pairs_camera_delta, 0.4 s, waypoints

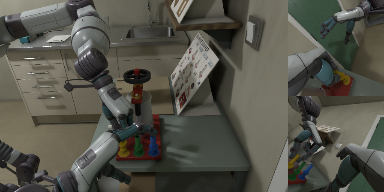R -20 152 546, 71 25 65, 39 -92 -7, 119, tips 21 -14 152, 30 130 154, 6 130 154. L -71 126 707, 13 86 49, -74 -25 63, 0, tips 22 -42 153, 25 -69 155, 8 -56 79. Base. Camera 1419, -6 -86 -51

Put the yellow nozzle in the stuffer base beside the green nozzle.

R: position x=+1 y=+0 z=+1 rotation rx=+0.1 ry=-0.1 rz=+0.2 thumb thumb_x=+0 thumb_y=+0 thumb_z=+0 index index_x=+0 index_y=+0 index_z=+0 middle middle_x=+0 middle_y=+0 middle_z=+0 | L: position x=+2 y=+18 z=+11 rotation rx=+0.0 ry=-0.1 rz=-0.1 thumb thumb_x=+1 thumb_y=-7 thumb_z=-2 index index_x=+1 index_y=+7 index_z=-2 middle middle_x=+0 middle_y=+0 middle_z=+0 | base forward=+1 left=+0 turn_left=+0.0
